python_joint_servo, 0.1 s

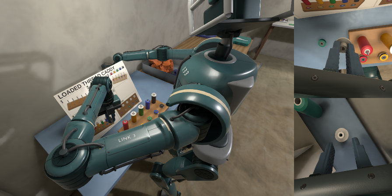R joints 74 19 -78 48 90 -66 -33, 643 -111 52, 16 37 -91, 85 -53 -7, 34. L joints 87 51 -90 117 87 -89 34, 402 194 132, 0 0 -100, -52 -85 0, 13. Torso joints 400. Base. Camera 58 502 656, 33 -67 -67, -90 -44 0
right.servo_j([1.285, 0.336, -1.357, 0.846, 1.573, -1.157, -0.578])
right.gripper.move(0.034)
left.servo_j([1.520, 0.893, -1.563, 2.037, 1.526, -1.559, 0.597])
left.gripper.move(0.013)
torso.move(0.400)
base.move(0.000, 0.000, 0.000)

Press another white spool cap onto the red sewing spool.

right.servo_j([1.263, 0.318, -1.354, 0.844, 1.543, -1.080, -0.581])
left.servo_j([1.512, 0.805, -1.554, 2.096, 1.525, -1.570, 0.744])
left.gripper.move(0.000)
